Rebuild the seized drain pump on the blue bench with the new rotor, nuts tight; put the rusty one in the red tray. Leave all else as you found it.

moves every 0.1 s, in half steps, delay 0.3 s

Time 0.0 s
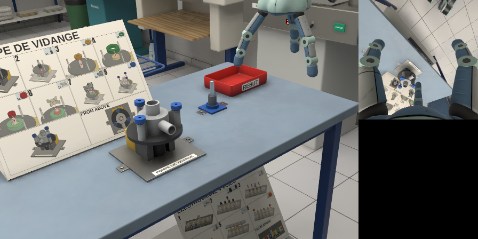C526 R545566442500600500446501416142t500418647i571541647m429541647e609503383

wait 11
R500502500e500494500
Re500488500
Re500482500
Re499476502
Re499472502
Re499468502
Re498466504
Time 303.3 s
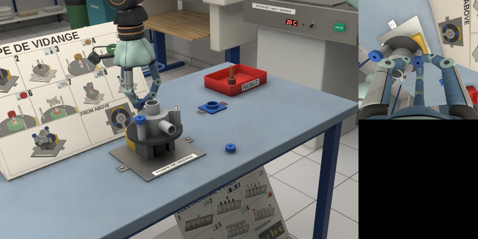C526 R470599477502600496531503595018t500482646i516506645m488511646e543506445

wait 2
Rt501516492i480493490m515484489
Rt500505498i494498498m503494498
Rt500499500i501501500m499500500
Rt500497500i502502500m497501500
Rt500495500i503503500m494502500
Rt500495500i504505500m493501500
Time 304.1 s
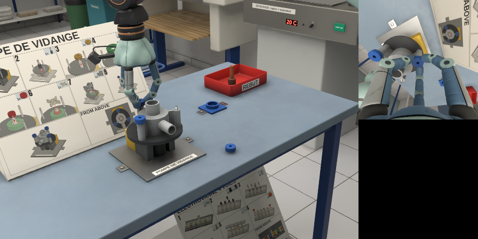C526 R470599477502600496529503596019t500482646i516506646m488511646e543506445

Rm493500501
Rt500499500i502503501m496499501
hold
hold
hold
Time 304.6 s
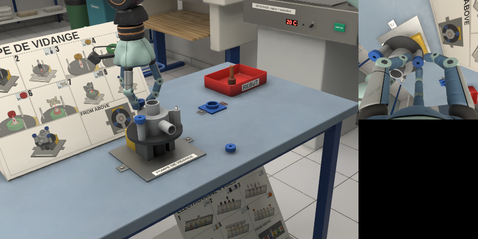C526 R470599477503600496530503595032t500475647i521511646m481513646e543506445

R500482500t500499500m499500500
R500464500500498500500
R505454498500486500500
R516456495500470500500
R547466488499450502500
R576478481500432504500
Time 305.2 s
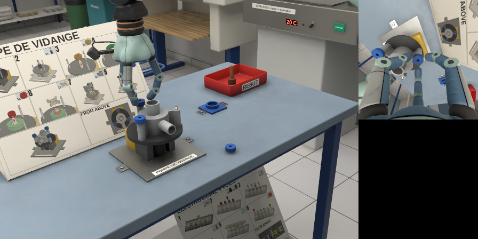C526 R470595477502600496529503596034t500475647i522512647m478512647e544504445

R601486476501424503500
R611492475501422503500
R615502475499422502500
R616512473500422500500
R609534474500422500500
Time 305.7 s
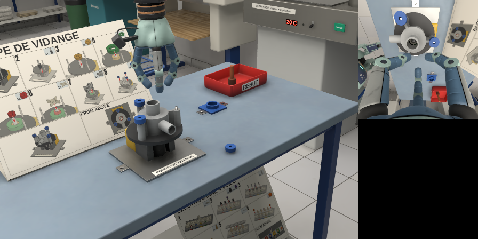C526 R486588473502600498479503598034t500474647i522512647m478512647e557490441

R597558479500424500500
R574580485500424500500
R551594489500422500500
R529592493502420501500
R514578496502422501500
